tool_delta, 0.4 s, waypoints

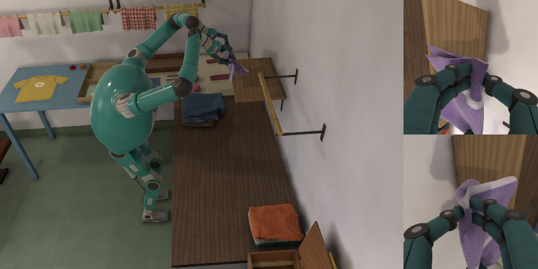R 106 887 1562, 74 66 10, -66 75 -3, 4, tips 0 -16 145, 12 6 145, -12 5 146. L 89 887 1702, 74 67 9, 67 -74 2, 5, tips 0 17 145, 12 -5 145, -12 -6 145. Base. Camera 2170, -3 67 74, 100 5 0

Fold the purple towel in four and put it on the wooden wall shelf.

R494470533501500500496t500516493i500489495m500489495 L504529533499500500495t500483492i500511495m500511495 B500500500
